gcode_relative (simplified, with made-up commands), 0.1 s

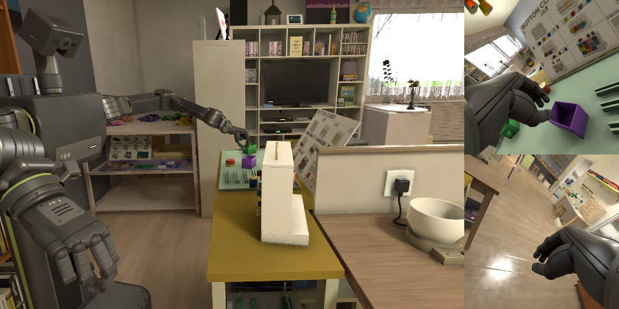R 582 -479 953, 14 -3 -99, 98 -17 14, 6, tips 12 30 104, 20 49 106, 6 49 105, -8 34 55, -18 33 50. L 575 496 890, 26 16 -95, -76 -58 -30, 11, tips 13 -27 104, 20 -51 105, 5 -51 105, -8 -34 56, -18 -33 50. Base. Camera 824 -718 1200, -24 93 -27, 97 24 -2

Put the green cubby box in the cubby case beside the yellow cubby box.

T1 G91 G1 X0.0 Y0.0 Z0.0 A0.0 B0.0 C0.0 S6.6
T2 G91 G1 X-5.0 Y23.4 Z-3.4 A-0.1 B0.4 C1.4 S11.1
